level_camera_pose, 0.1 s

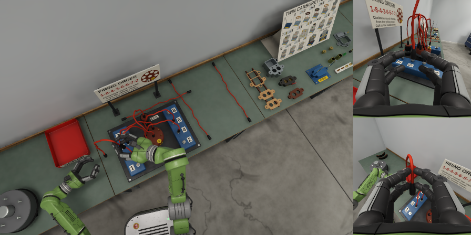R -202 831 171, -87 41 28, 31 -1 95, 3, tips 18 -9 148, 18 11 148, -18 12 146, -18 -12 146. L -404 1149 134, 69 9 72, 72 -4 -69, 33, tips 18 26 146, 18 -23 146, -18 -24 146, -18 23 146. Base. Camera 1354, 3 95 32, 100 -3 0
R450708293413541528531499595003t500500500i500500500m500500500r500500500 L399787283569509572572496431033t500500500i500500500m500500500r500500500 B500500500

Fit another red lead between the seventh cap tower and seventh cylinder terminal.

R450708293413541528531499595000t500515493i500479490m500485493r500514494 L404784288568508572573493432027t500494499i500509498m500509498r500491498
